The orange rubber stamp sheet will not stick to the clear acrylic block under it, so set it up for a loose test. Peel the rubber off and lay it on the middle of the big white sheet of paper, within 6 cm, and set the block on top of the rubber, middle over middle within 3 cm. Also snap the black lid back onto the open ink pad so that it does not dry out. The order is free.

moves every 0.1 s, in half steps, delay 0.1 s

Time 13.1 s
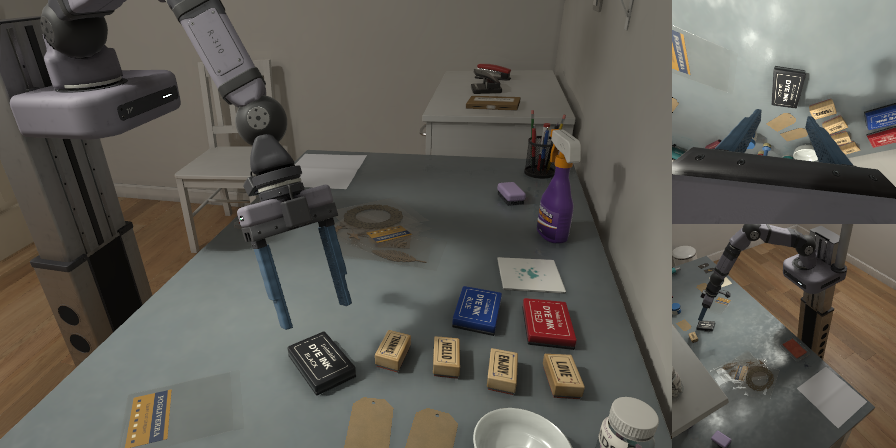C527 R484604390521590463588499548083e431481447

R585506547514510483500
R589508561518510481500
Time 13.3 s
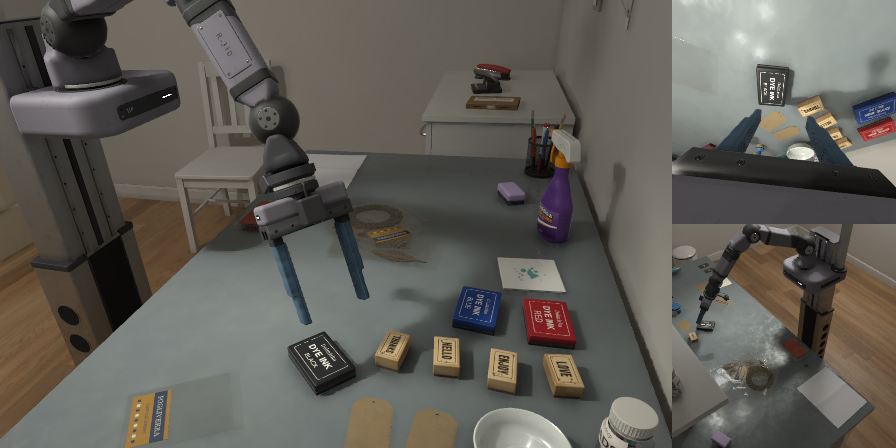C527 R492605394525591466589492545083e433483448

R583506572520510482500
R575506583525512482500
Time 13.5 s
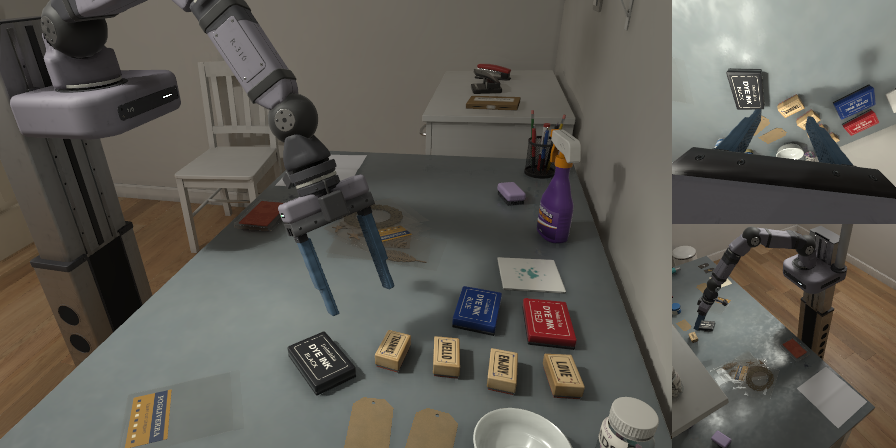C527 R502606401530591471590483540083e436485450

R560506594526512484500
R544508603527512486500
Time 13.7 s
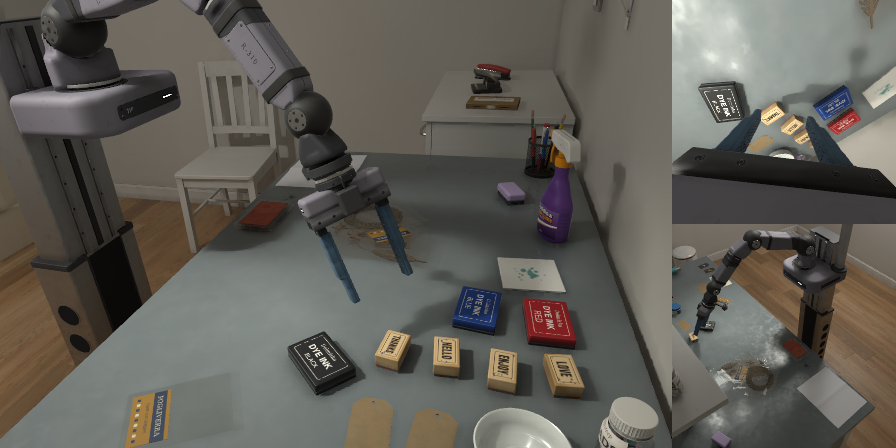C527 R510606410534591478591474533083e438487453

R525506609527512488500
R506506611529512491494
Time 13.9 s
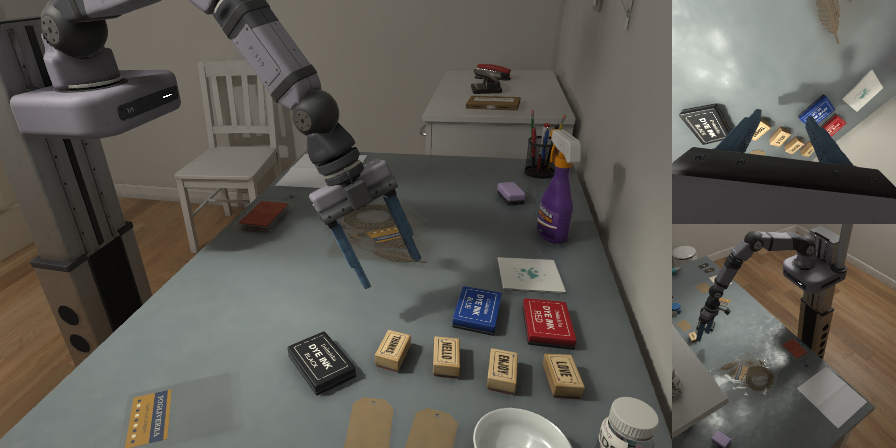C527 R514607422538591485591467526083e440487456

R488504611529512496500
R477504609528512498490
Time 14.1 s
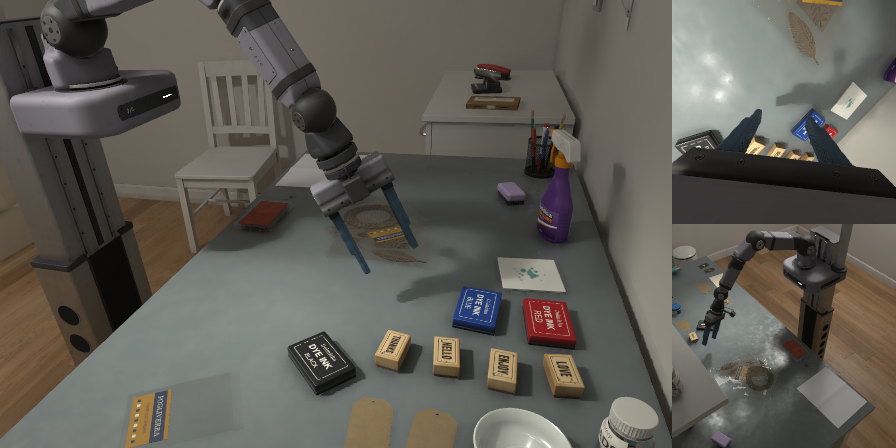C527 R514608434540591492591462518077e441485460

R466506605526510499500
R458506602527510501496
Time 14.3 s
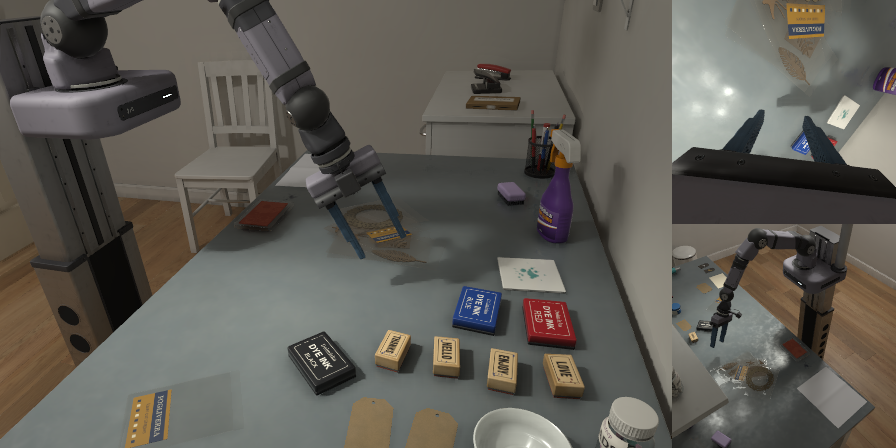C527 R511608446540592500591460510072e441482463

R450504599526510504500
R445504597522510505495
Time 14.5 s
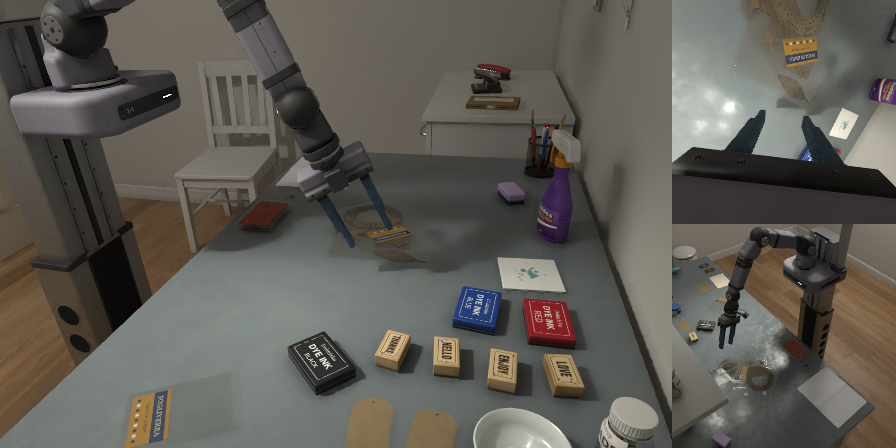C527 R506609457539592507592460503068e441479465

R437506594521510508500
R436506591521510508496
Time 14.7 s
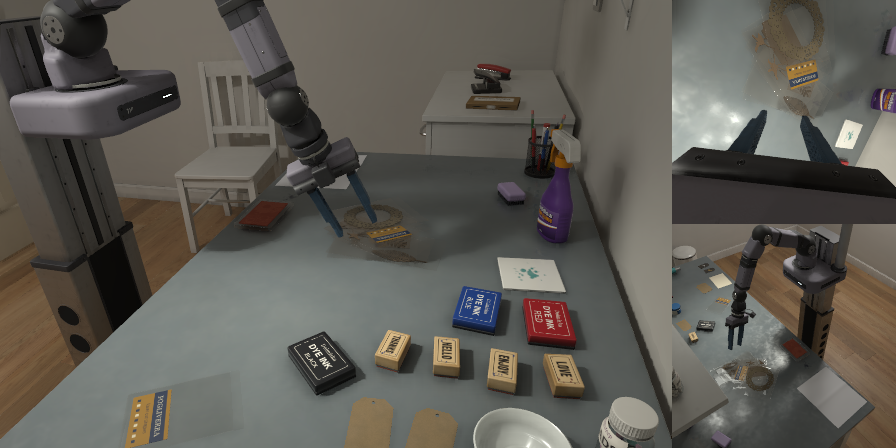C527 R500609467538592512593463496063e440476469

R433506590520510511500
R429506587518510511491
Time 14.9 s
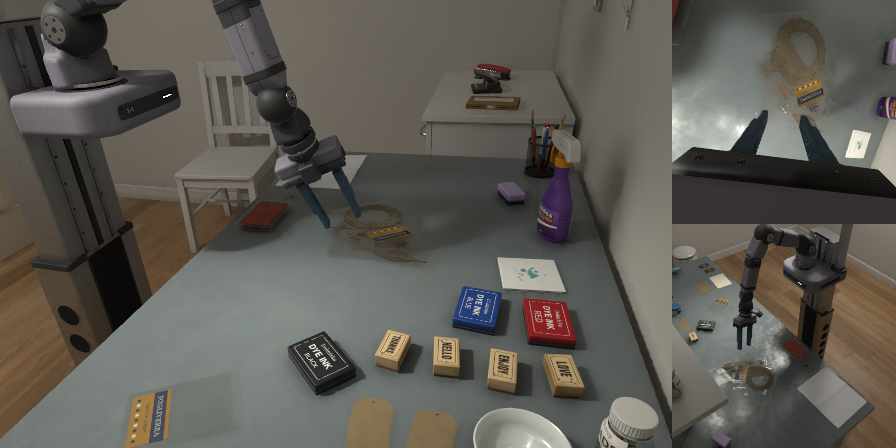C527 R492610477535592518594466490059e440474472

R427508586517510512500
R426508584515508513500
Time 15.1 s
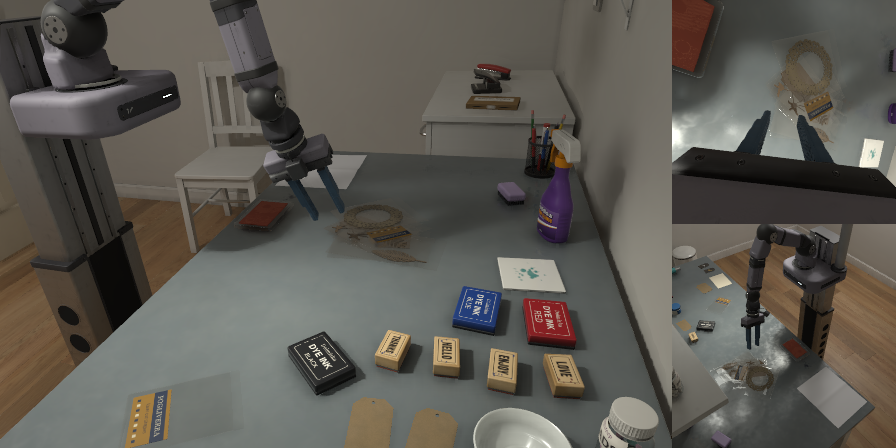C527 R485610487532592522594471484050e440472475

R425508582515508513500
R424508580515508513500
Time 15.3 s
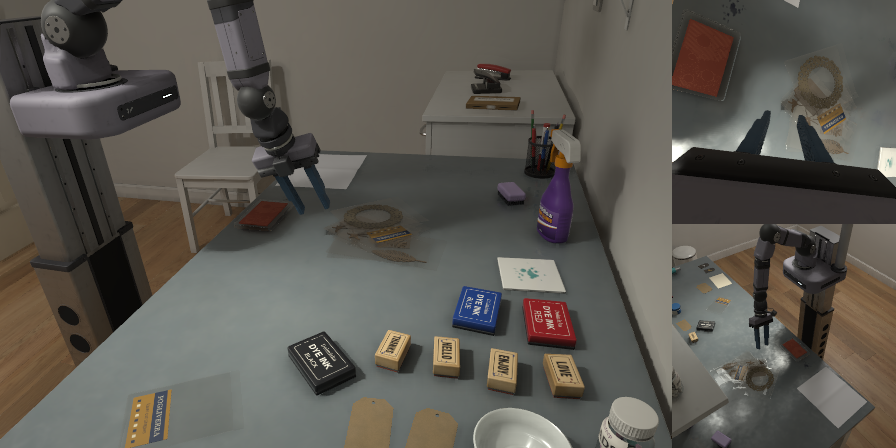C527 R477611496528592526595477480050e440471479

R422508579513508514500
R421508577512508517500
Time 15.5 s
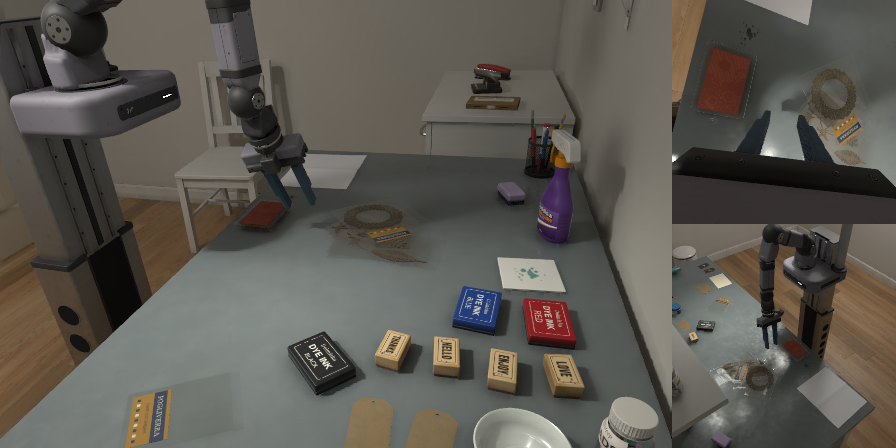C527 R468612505525592530595482475050e441470483

R420510576510508517500
R421512573509508516500
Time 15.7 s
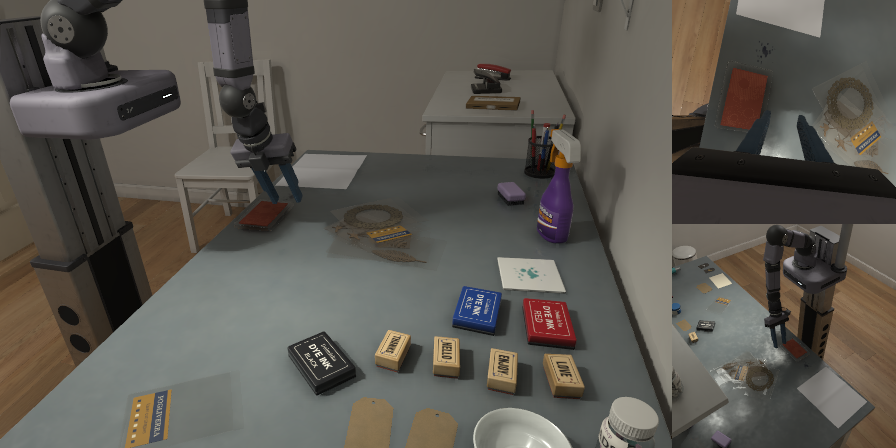C527 R460613513520592532595489471050e441470488

R429516563507508515500
R444518547505506511500
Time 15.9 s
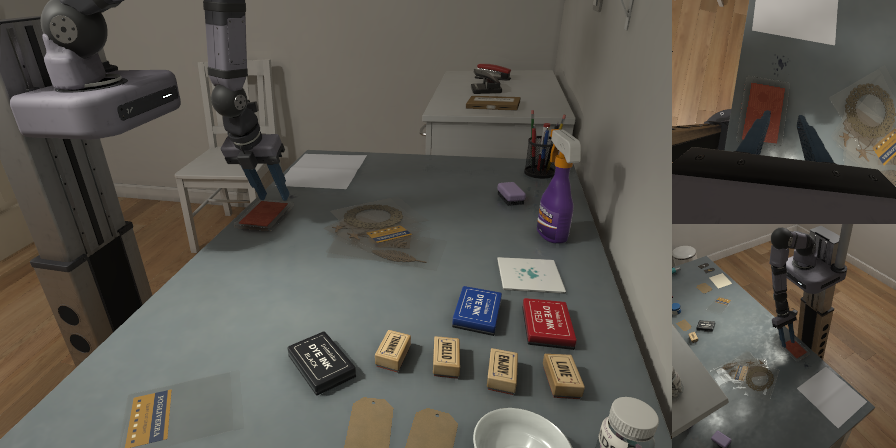C527 R451614521516593534595495468050e441471495

R468512527503502507500
R488504512
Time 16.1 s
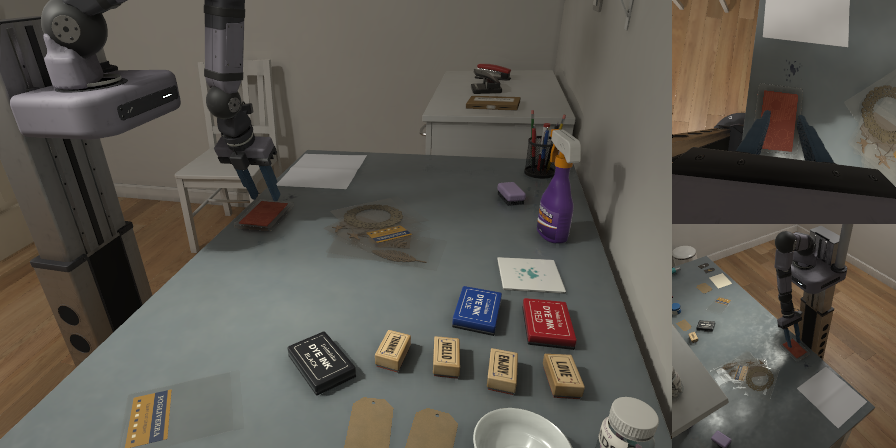C527 R446616525513593535594499466050e442473500

hold
hold
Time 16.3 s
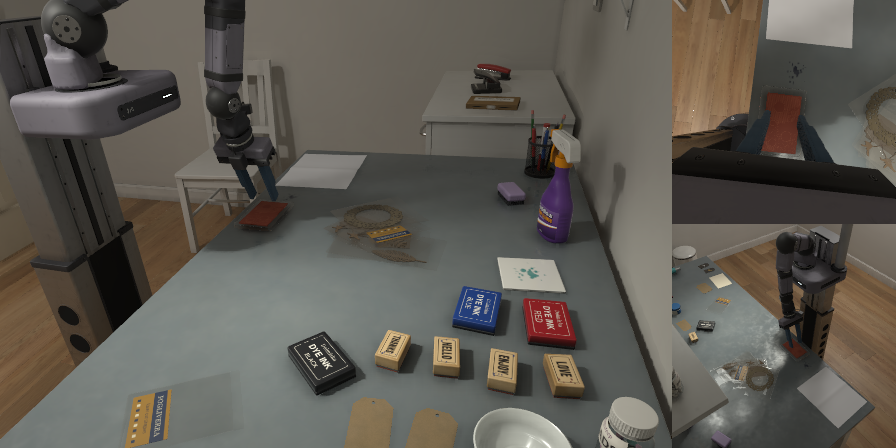C527 R445616526513593535594500466050e442474502

hold
R497518503
R496534506500498500500
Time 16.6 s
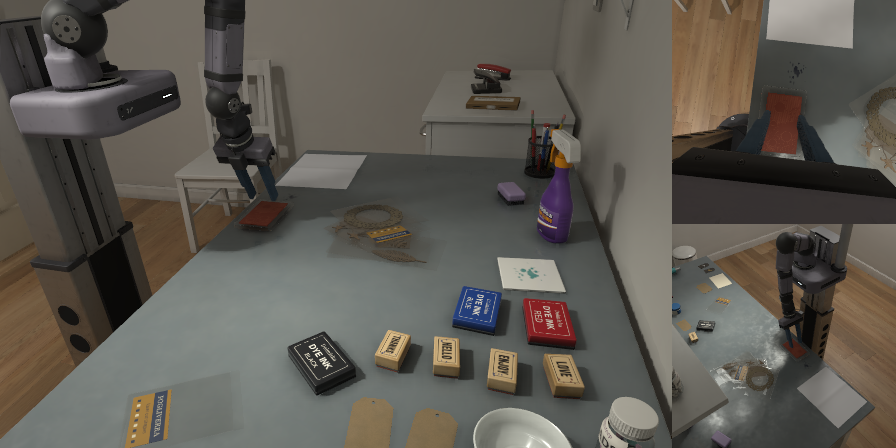C527 R445616526512593535594500466050e442474502

R499538507
R500534504
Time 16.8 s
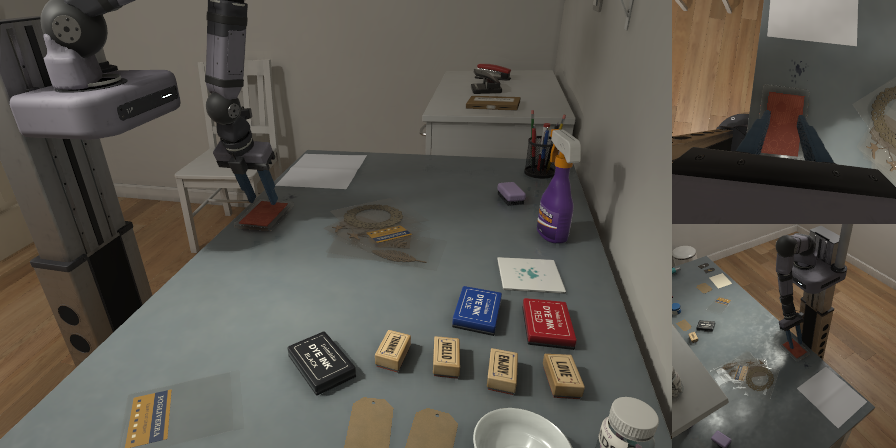C527 R444620526512593535594500467050e444478503

R498528501
R500520500
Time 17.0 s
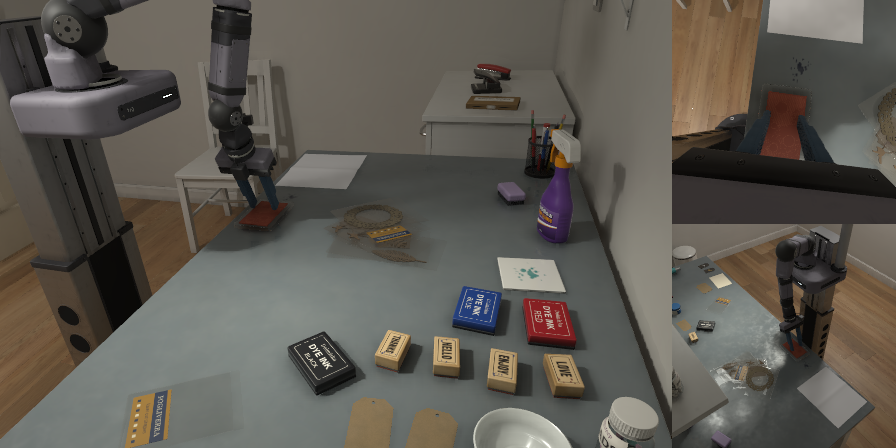C527 R444624527512593535594500467050e445482504

R500512500
hold
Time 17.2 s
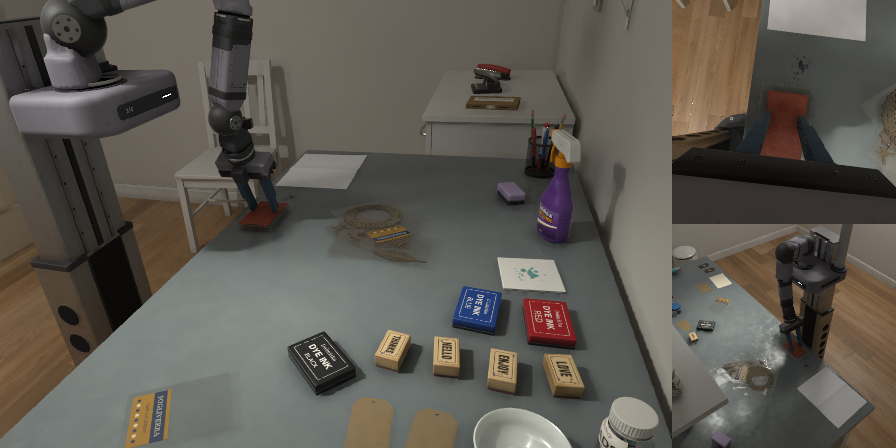C527 R444625527512593536594500467050e446483504

hold
R500512500500500500490
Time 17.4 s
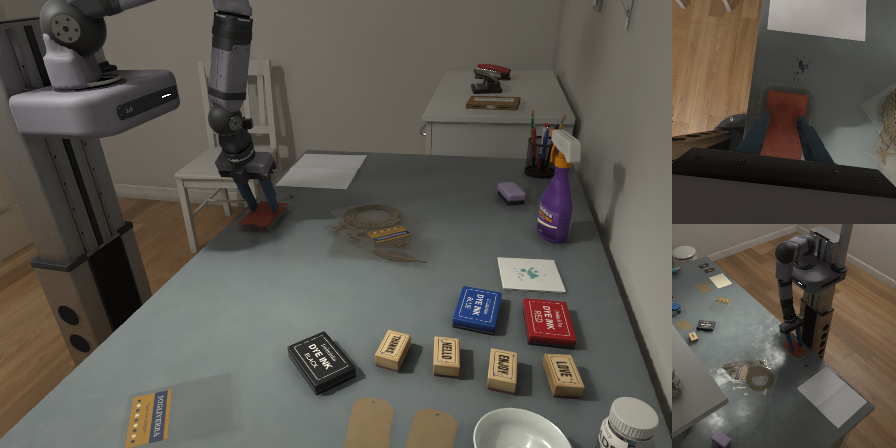C527 R444625527512593536594500467050e446483503

R500510500500500500490
R502508499498500501490
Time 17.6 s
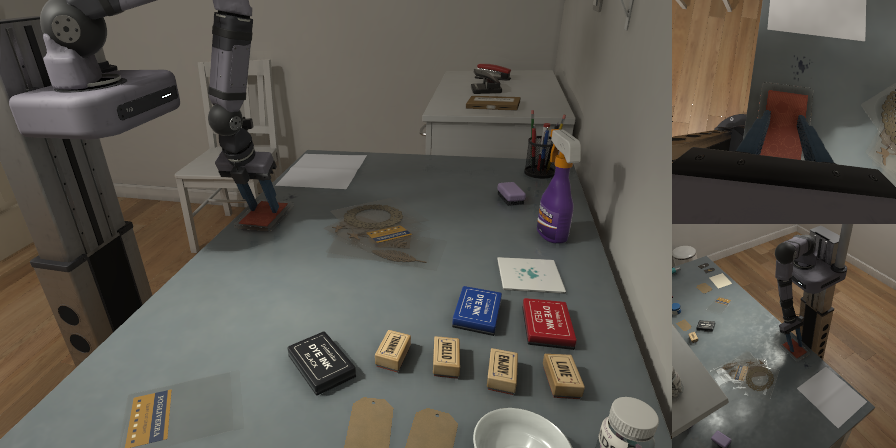C527 R444625527512592536595500467046e446483503

R502508499497500499490
R503506501499500498490
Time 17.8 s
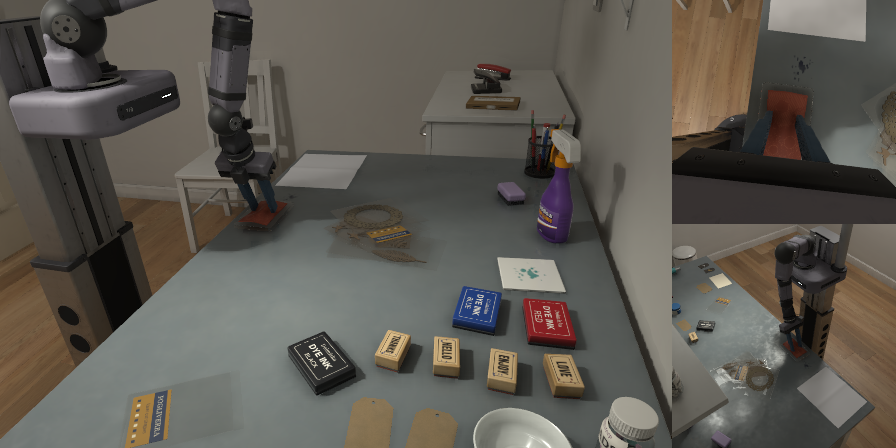C527 R444625527512592536595501467042e446483503

R500506500500500500490
R503506501500500500490
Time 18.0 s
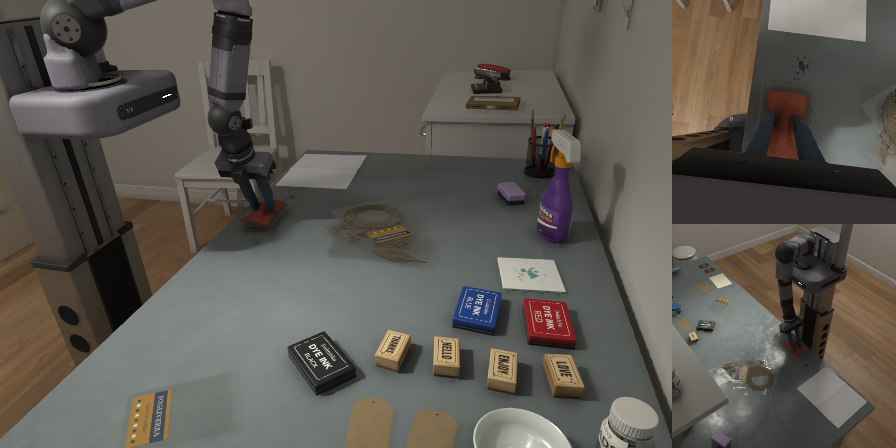C527 R444625527512592536595500467034e446483503

R504506500498500501490
R504506500497500499490
